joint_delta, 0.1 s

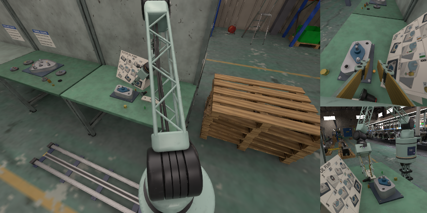R joints 62 58 95 83 36 44, 643 -733 113, 66 0 -75, 0 -100 0, 31. Torso joints 228. Base. Camera 11 135 859, 27 -64 -72, -92 -38 0

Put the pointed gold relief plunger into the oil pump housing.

R522530505584546399500 B500500500
